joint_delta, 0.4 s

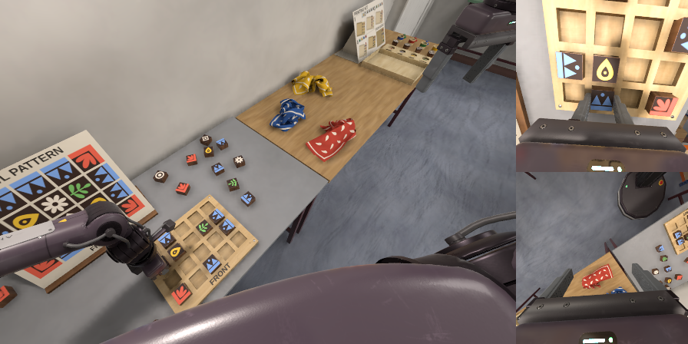R joints -3 143 -5 90 -80 53 94, 395 -500 1283, 0 0 -100, 0 100 0, 110. L joints 73 53 -111 113 -63 -24 -93, 346 222 836, 1 4 -100, -87 -50 -3, 39. Torso joints 814. Base. Camera 125 -22 1515, 56 -17 -81, -28 -96 0

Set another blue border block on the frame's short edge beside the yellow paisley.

R499500500499500500500500 L500524504505520517472515 B500500500
